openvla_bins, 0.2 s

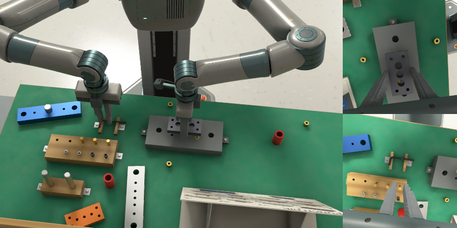R -212 16 1352, 0 56 83, 99 9 -7, 17. L 45 36 1404, 1 56 83, 12 -82 56, 56. Base. Camera 2117, 0 -56 -83

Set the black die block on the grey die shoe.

128 128 128 128 128 128 35 128 129 131 129 127 128 91 128 128 128
